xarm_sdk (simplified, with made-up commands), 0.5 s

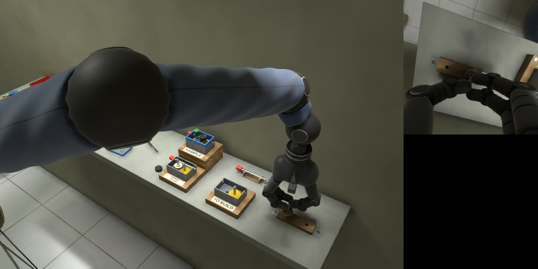R 623 -824 47, 1 1 -100, -24 97 1, 0, tips 0 -10 158, 15 10 160, -15 3 159. Base. Camera 0 -1021 758, 63 49 -60, 59 -81 -4
arm.set_servo_cartesian([622.6, -823.5, 46.8, 179.6, 0.9, -166.1])
arm.set_gripper_position(0)
arm.move_thumb(0.0, -10.3, 158.0)
arm.move_index(15.2, 10.3, 159.9)
arm.move_middle(-15.2, 2.9, 158.7)
base.move(0.0, 0.0, 0.0)

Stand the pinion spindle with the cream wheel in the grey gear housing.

arm.set_servo_cartesian([568.0, -796.6, 98.0, 179.3, 0.8, -163.8])
arm.set_gripper_position(1)
arm.move_thumb(0.0, -4.7, 155.1)
arm.move_index(15.2, 4.7, 157.6)
arm.move_middle(-15.2, 1.2, 157.9)
